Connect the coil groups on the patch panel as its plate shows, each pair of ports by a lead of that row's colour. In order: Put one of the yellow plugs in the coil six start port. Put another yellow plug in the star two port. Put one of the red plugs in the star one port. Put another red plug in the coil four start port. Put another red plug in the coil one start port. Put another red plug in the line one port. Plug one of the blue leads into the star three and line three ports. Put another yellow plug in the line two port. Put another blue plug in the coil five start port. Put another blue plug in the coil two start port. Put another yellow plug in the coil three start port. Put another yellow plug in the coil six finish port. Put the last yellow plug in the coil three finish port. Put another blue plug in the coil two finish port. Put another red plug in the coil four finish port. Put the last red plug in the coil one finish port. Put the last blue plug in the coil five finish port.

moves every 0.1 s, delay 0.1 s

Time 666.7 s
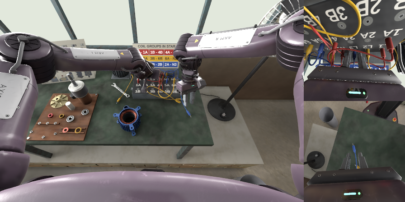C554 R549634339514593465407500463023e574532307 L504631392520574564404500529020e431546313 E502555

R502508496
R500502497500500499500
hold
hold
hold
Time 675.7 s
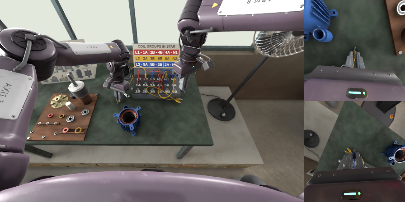C554 R536605346500599488418493443009e581514297 L456646356492597476407501536009e432544313 E502555

R472499520513498510500e508508501 L512498493497465496500
R472502520513498510500e507511504 L511497493495464496500
R472504520513498510500e505511504 L511498493493465496500
R472504521513498510500 L511499493491466497500
R472504521514498510500 L511499493490467498500
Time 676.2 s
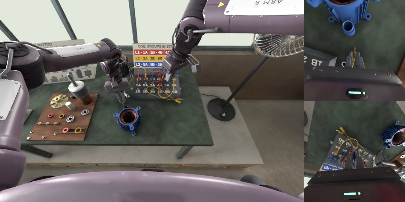C554 R521605358482598512421493439009e586517297 L463645353516594471404508473009e422550311 E502555

R473503521514498510500 L511498494489468498500
R473504520514499509500 L509499495490474499500e497510497
R473504520514499509500 L507499496492482499510
R473508520513498509500 L504499497496490499507
R474512520513498509500e493520510
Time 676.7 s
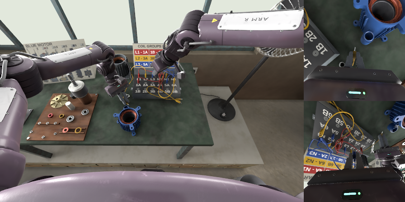C554 R505607370465587535424496435009e587524300 L468645351534588467430500428009e417556309 E502555

R477521517513499508500e493523510 L501499498500500500500
R482528513511499507500e494528510
R489532508508499505500e493528509 L500500498498500498500
R496531503505499503500 L500500498495500495500
R499523500503499502500 L500500498491500490500e527502510
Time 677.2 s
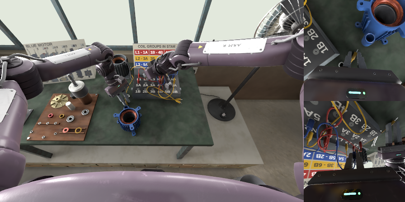C554 R494620379453572550426499432009e584536305 L468645350537586466433500426016e417557308 E502555

R500514499 L500500497487499486500
R501507499 L500499500488498486500e550511512
L500498501491499488500
L499497499494500494500
hold
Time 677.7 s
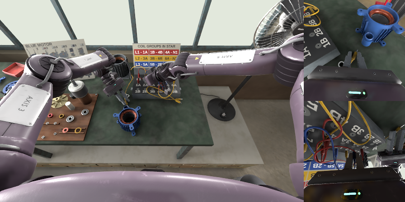C554 R494627379451570552427499432009e583541306 L468645351556567452434501425016e434560313 E502555

L500498497500500500500
hold
hold
hold
R500499499 L501500497
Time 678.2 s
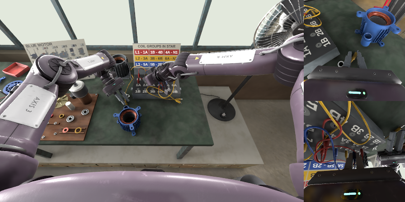C554 R494627379451570552427499432009e583541306 L468644351557565450434500425016e436560313 E502555

hold
R500499500
hold
R500499499
hold
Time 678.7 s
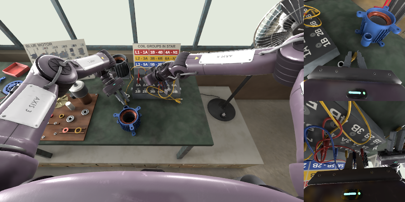C554 R494627379451570552427499432009e583541306 L468645351557565450434500425016e436560313 E502555

R500499500
R500499503
R499499506
R499499506
R500501505501500500500
R501504502
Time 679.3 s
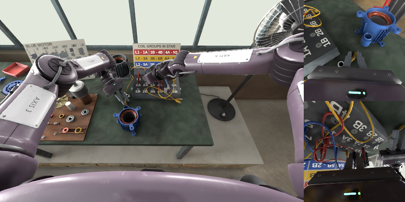C554 R493627382451570552427499432009e582542306 L468645351557565450434500425016e436560313 E502555

R501504498501501500500
R501502494
R502501492
R502500492
R501500493
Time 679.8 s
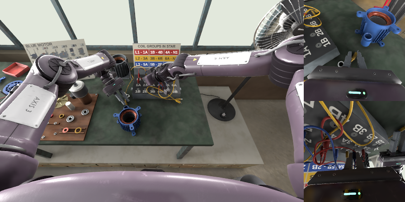C554 R493629381452570553426500432009e583543306 L468645351557565450434500425016e436560313 E502555

hold
R501502498
R501506498
R501507498e495503502
R501506498499500499500
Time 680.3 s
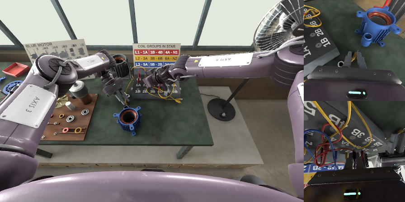C554 R494629379451569553426500432009e583544306 L468645351557565450434500425016e436560313 E502555

hold
hold
hold
hold
hold
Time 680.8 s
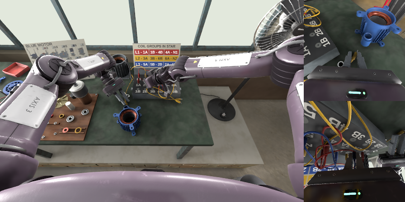C554 R494630379452570553426501433009e583543306 L468645351557565450434500425016e436560313 E502555

R501506498496499496500
R502512497492500493500
R504519495492500493500 L501499498
R506524492494500494500 L501499498
R507523491
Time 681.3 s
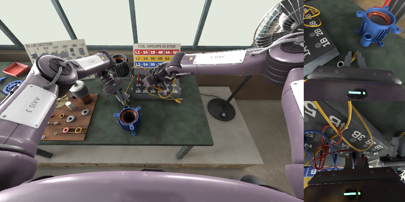C554 R494632380456575549426501432009e579543308 L468645351557566450434500425016e436560314 E502555

hold
hold
hold
R507523491494499495500
hold
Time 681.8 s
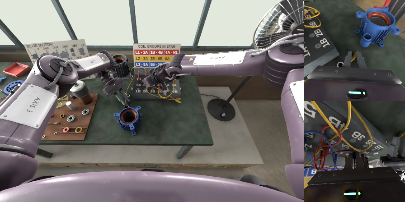C554 R494632380456575550426501433009e579543309 L468645351557565450434500425016e436561314 E502555

hold
hold
R503511495496500497500
R501501498498500499500e496498501
R500498499499500499500
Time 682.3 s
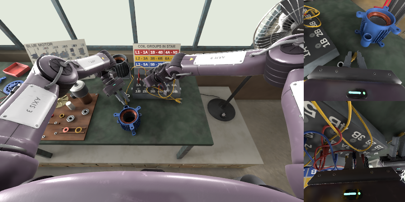C554 R494632380455575549426500432009e580543308 L468645351557565450434500425016e436560313 E502555

hold
hold
hold
hold
hold
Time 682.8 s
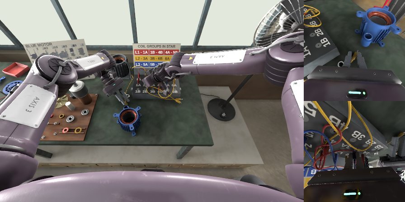C554 R494632379456576549426500432009e579542307 L468645351557565450434500425016e436560313 E502555

hold
hold
R500498498500500500511
hold
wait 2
R502498498 L501500498500500500506
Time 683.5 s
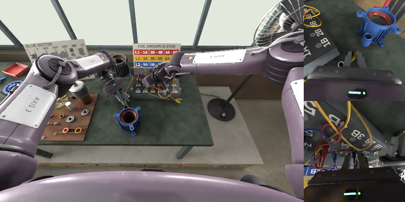C554 R493632379456576549426501432020e579542307 L468645350557565450434500425016e436560313 E502555

R507490493 L501500498
R512479487 L500499498501502501500
R516465483e523478488 L498499498503506502500
R519457480500499499497e523472485 L498499498504510504500
R522463480497498491500e509469488
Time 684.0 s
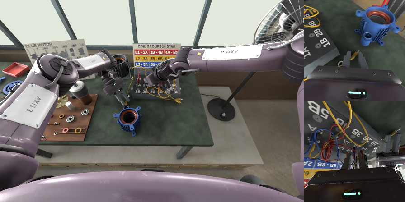C554 R498623374456575549426500433020e586536304 L467645351554567449431500428022e437559313 E502555

R523474482495498483500e491467493 L500499498501502501500
R522486484493498477500 L498502498
R523495485492498475500 L499503498500500500478
R524499486492498475500 L500502498
R525501486491497475500
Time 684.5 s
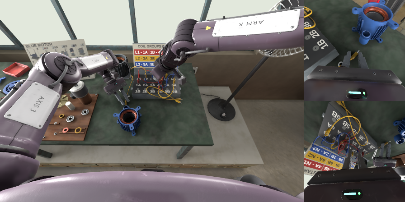C554 R510610366480589540432516429017e583519300 L467645351549569447426500432022e440559314 E502555

R525503486491497475500e457487503
R524505486490497475500
R523508486490497476500
R523513486490497477500
R524521486489497477500
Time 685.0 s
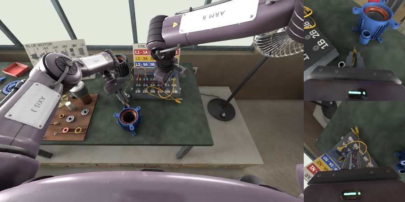C554 R523613359521595524447531421017e562514301 L467645351549569447426500432009e440559314 E502555

R522528487490498479500
R518536489492498483500
R514540491494498488500e469535507
R510532494496499492500
R506519496498500496500
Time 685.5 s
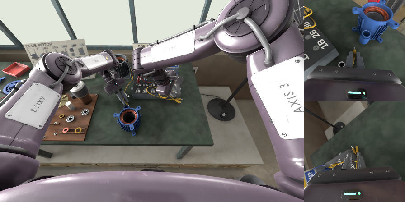C554 R534630353552585509462533413017e542527305 L467645351549569447426500432009e440559314 E502555

R503508497499500498500
hold
hold
R501500499
R503504500501500501500
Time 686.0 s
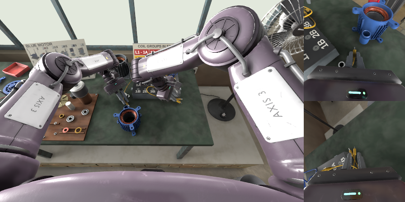C554 R535635352556583508464532412017e539531305 L467645351549569447426500432009e440559314 E502555

R505508500501501502500
R507511501500501503500
R507512501500501503500e512513506
R508512501e509516506
R508512500
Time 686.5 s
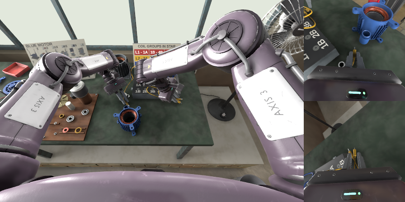C554 R537640352553585507462531413017e543534307 L467645351549569447426500432009e440559314 E502555

R506509500
R504506499
R503502499
hold
hold
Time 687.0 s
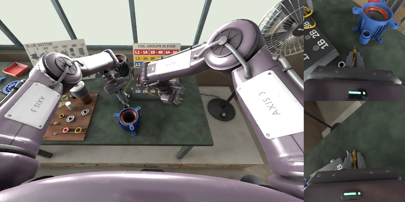C554 R540644353552585507461531413017e545538308 L467645351549569447426500432009e440559314 E502555

R500500499500500501483
hold
hold
hold
hold
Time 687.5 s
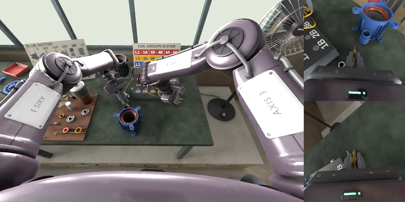C554 R540644353552585507461531413017e545537308 L467645351549569447426500432009e440559314 E502555

hold
hold
hold
R502492498501500502500 L500490498502500500500
R503485497503501505500 L501479498505501499500
R504478497505501509500 L504464500511504497500e469470496
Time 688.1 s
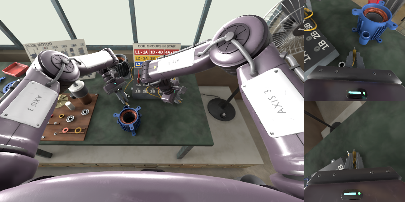C554 R540642353550586508460531414009e547536308 L467643351549570448426501432009e439557314 E502555

R505475497506501513500 L507454500517507496500e450465489
R504475498507502516500 L510451504524510496500e446468482
R503478500507502518500e557488490 L513455507528512496500
R502482502507502518500e558496488 L518464511531513497500
R504484504508502518500e552497485 L523473515532514498500
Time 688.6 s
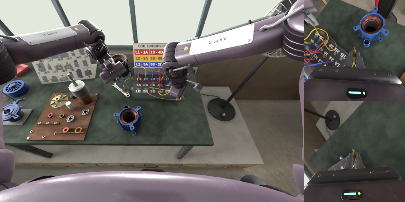C554 R542630353525595518449529419009e572523305 L472620355547584472417531453009e413541306 E502555

R503486505508502518500e547498482 L527481518532515500500
R502488505507502518500 L528486519533516502500
R501491506506501518500 L529491520533516504500
R500492509507501518500e542521481 L529494521532516505500
R500495511507502519500 L529497521531516507500
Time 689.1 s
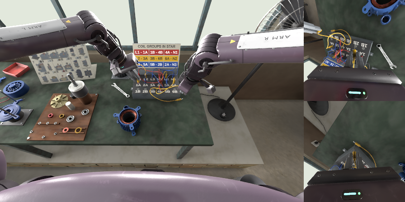C554 R542624356494595531438521424009e597524295 L486612365542590513409542504009e406535301 E502555

R500500512506502519500 L530499521531515508500
R496502515506501518500 L529505521531514510500
R493504516506501518500 L526513519530513511500
R490506514505501517500 L519524515524510510500
R487507511504501514500 L511533509517507508500e518515511
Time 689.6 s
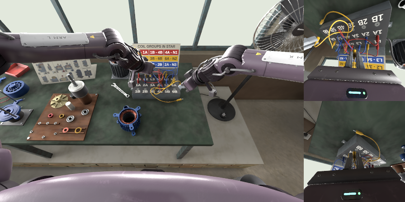C554 R540625364464583542431506428009e613536286 L501615377536578551411511545009e413535306 E502555

R486505507503501509500 L504530504510504505500
R488502502502500505500 L500520500
R493500500 L498510498501500500500
R497499499500500501500
hold
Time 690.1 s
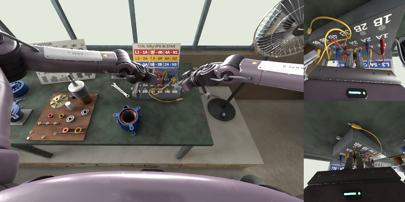C554 R535627367454577545430500428009e615542285 L504626379534573559413500550009e418541309 E502555

hold
R500500499
hold
L499499500
R499500499 L498499500
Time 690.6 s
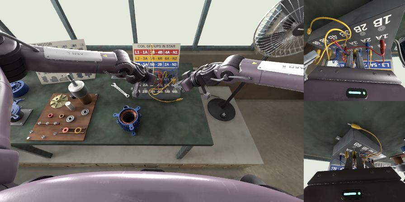C554 R535627367454576545430500428009e614542285 L504626379534573559413500550009e418541309 E502555

hold
R499499499
hold
hold
hold
R499501498 L499501500
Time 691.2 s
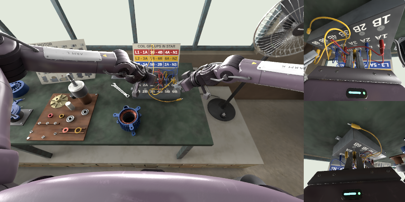C554 R535627367454576545430500428009e614542285 L503626379534573559413500550009e418541309 E502555

R499503498 L499502500501501499500
R499504498 L499503499
R500504499 L499504499500500500500
R500505498500500499500 L499505499
R501506498e494499506 L499506498
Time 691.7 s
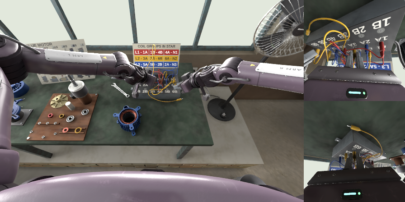C554 R535629367454576545430500428009e614543286 L503628379535573559414500550009e418542309 E502555

R501506497e495499505
R501503497499500499500e496501504 L498503498499500501500
hold
R501501497
hold
hold
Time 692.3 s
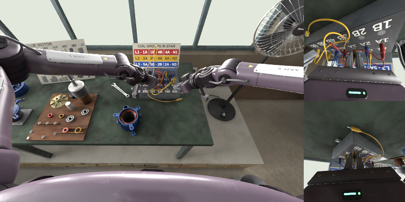C554 R535630367454576545430500428009e614543286 L503629379534573559414500551009e418543309 E502555

hold
L498506497499500501500
L497512496498500501500
L496518494496500502500e508505504
L495522492494500504500
L494523491
L494524491
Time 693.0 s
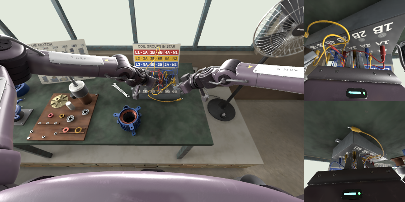C554 R535631368454576546430501429009e614543287 L503631380534573559414500550009e419544310 E502555

hold
hold
L497511495496501502500
L499501499498501501500
L499499499
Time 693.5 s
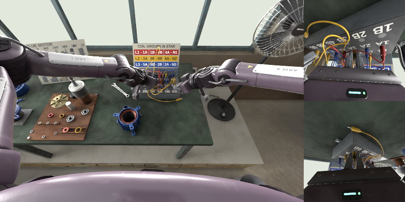C554 R535630368454576545430500428009e613543287 L503631380535572560414500550009e418544310 E502555

L499498499499500501500
hold
hold
L499498499
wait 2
L499499499501500500511
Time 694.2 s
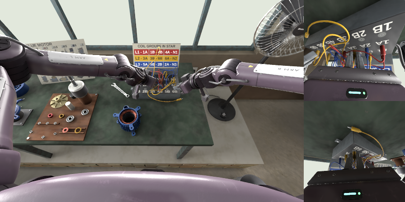C554 R535630367454576545430500428009e614543286 L503631379534574558414500551009e418544309 E502555

hold
hold
hold
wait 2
R501503497
R502508496
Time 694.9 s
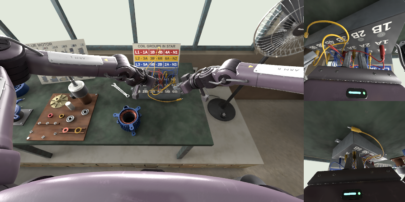C554 R535631367454576545430501428009e614543286 L503631379534573559414500551020e418544309 E502555

R503515495498500498500 L500499499
R505522493496500497500
R507523492495500496500
hold
hold
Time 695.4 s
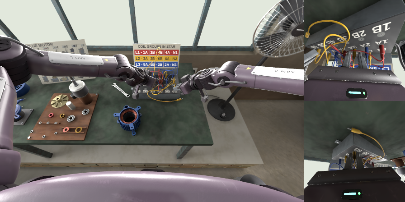C554 R535632368454576546430501428009e614544288 L503631380534573559414500551020e419544311 E502555

hold
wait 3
L502500501
L502500502
L502500501
hold
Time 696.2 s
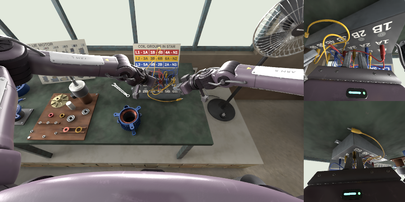C554 R535632368454576546431501428009e614544288 L504631381534573559414500551020e419544311 E502555

hold
R503511495497500498500
R500501498499500500500
R499498498
R499498498500500500500
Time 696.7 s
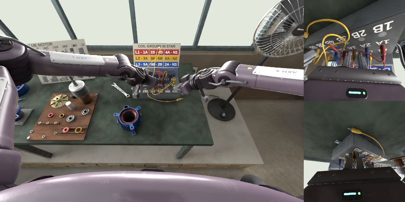C554 R535632367453576545431500428009e614544287 L504631380534573559414500551020e419544310 E502555

hold
hold
R500498498500500500511
hold
hold
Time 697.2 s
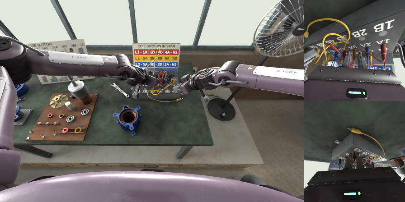C554 R535632367453576546430500428009e614544286 L504631379534573559414500551020e419544309 E502555

hold
hold
hold
R500498499 L499499498500500500503
R504491493500499498500 L495491493e496494498
R509482485501498494500 L491480486e489486494
